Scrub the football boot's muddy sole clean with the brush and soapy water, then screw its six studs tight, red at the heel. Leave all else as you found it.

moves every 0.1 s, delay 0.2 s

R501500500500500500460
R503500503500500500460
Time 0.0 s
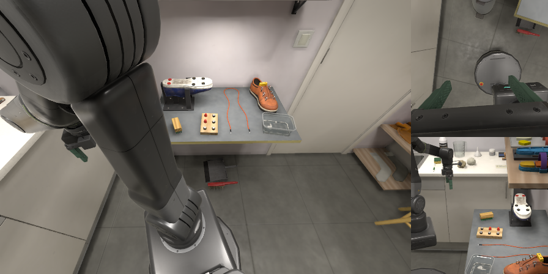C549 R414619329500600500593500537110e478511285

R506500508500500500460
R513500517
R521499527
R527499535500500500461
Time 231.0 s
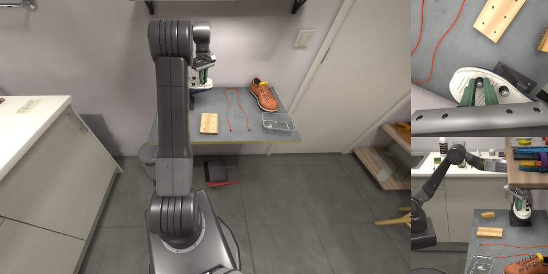C549 R499617445501600500419500441015e482540356

hold
hold
hold
R500499498500496500500
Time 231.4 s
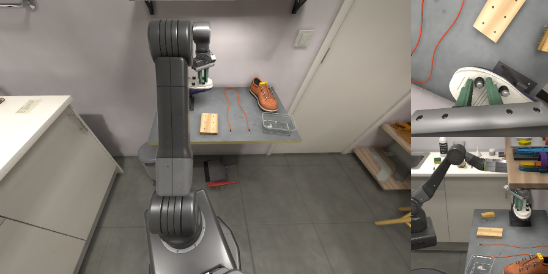C549 R499617445500600499419500441025e482540356

R500499498500477500500
R500499499501457500500
R499499499501448500500
R499498498500446500500
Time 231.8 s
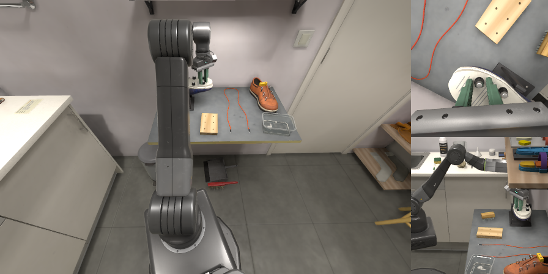C549 R499617445501600500435500424025e482540356

R499498499499446500500
R500499499500446500500
R500500499500446500500
R500499498500446500500
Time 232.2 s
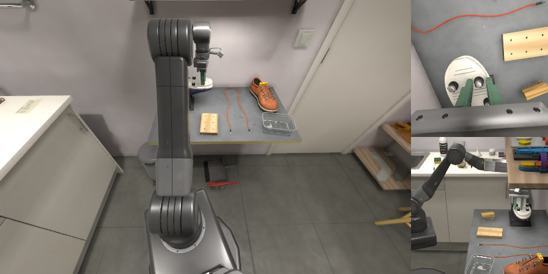C549 R499616445500600500509500400025e482539356

R499499499500446500500
R499499499500446500500
R499499499500445500500
R500499498500445500500
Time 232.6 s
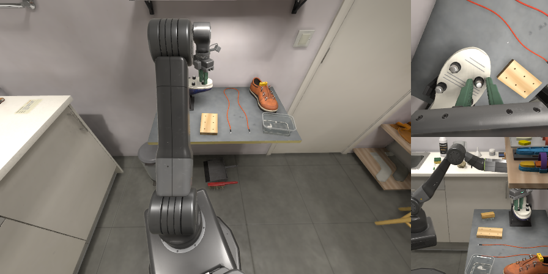C549 R499617445500600500578500437025e482539356

R500499498500446500500
R499499499500446500500
R499499499500446500500
R499499499500446500500
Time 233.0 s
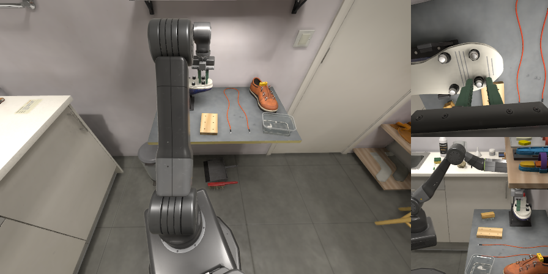C549 R499617445500600500599500513025e482539356

R500499498500446500500
R500499499500446500500
R500499499501446500500
R499499499501446500500
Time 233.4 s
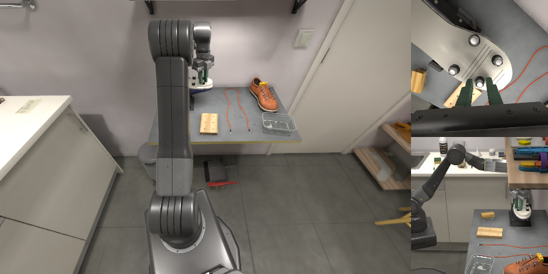C549 R499617445499600500560501580025e482540356

R499499498500446500500
R499499498500445500500
R500499499500445500500
R500499499501446500500
